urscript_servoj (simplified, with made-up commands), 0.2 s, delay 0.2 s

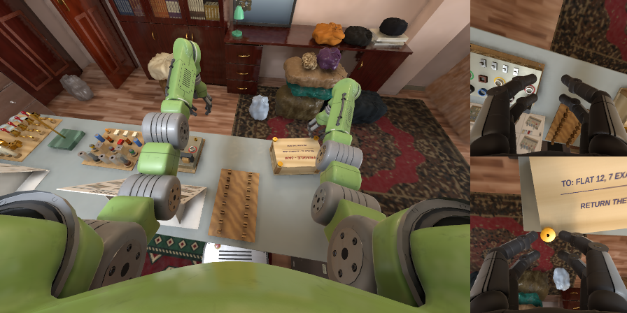R joints 21 44 21 37 46 -127 -63, 635 -411 118, 0 1 -100, 5 100 1, 32, tips 19 -24 146, 18 24 147, -18 23 146, -18 -23 147. L joints -2 49 40 17 130 135 -131, 682 175 223, 0 0 -100, 13 -99 0, 38, tips 19 27 147, 18 -27 147, -18 -27 146, -18 27 146. Torso joints 713. Base. Camera 104 0 749, 52 1 -85, 2 -100 0
right: servoj([0.3711, 0.7699, 0.3641, 0.6465, 0.7982, -2.2233, -1.0995])
right: rq_move(191)
right: set_thumb([0.019, -0.024, 0.146])
right: set_index([0.018, 0.024, 0.147])
right: set_middle([-0.018, 0.023, 0.146])
right: set_ring([-0.018, -0.023, 0.147])
left: servoj([-0.0344, 0.8552, 0.7004, 0.2968, 2.2724, 2.3479, -2.2783])
left: rq_move(178)
left: set_thumb([0.019, 0.027, 0.147])
left: set_index([0.018, -0.027, 0.147])
left: set_middle([-0.018, -0.027, 0.146])
left: set_ring([-0.018, 0.027, 0.146])
set_torso([0.713])
set_base([0.000, 0.000, 0.0000])

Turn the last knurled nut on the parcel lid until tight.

right: servoj([0.3493, 0.7189, 0.3378, 0.7830, 0.8594, -2.3276, -1.9807])
right: set_ring([-0.018, -0.023, 0.146])
left: servoj([-0.0344, 0.8547, 0.7012, 0.2968, 2.2722, 2.3484, -2.2786])
left: set_middle([-0.018, -0.026, 0.146])
left: set_ring([-0.018, 0.026, 0.147])
set_base([0.000, 0.000, 0.0001])
